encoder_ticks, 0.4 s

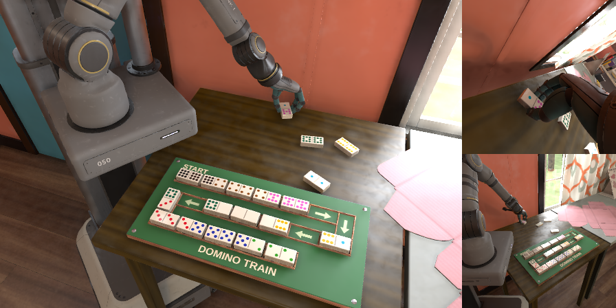R joints -105 43 -33 115 -40 -10 67, 193 447 29, 0 0 -100, 49 87 0, 23, tips 13 22 104, 18 57 105, 3 58 105. Torso joints 505. Base. Camera 768 -93 637, -60 37 -71, 54 84 -2
850,2532,1669,3359,1594,1930,2811,23,13,22,104,18,57,105,3,58,105,505,0,0,2048

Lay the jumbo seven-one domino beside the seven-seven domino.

870,2460,1651,3375,1635,2055,2861,8,13,35,101,17,47,102,3,52,103,505,0,0,2048
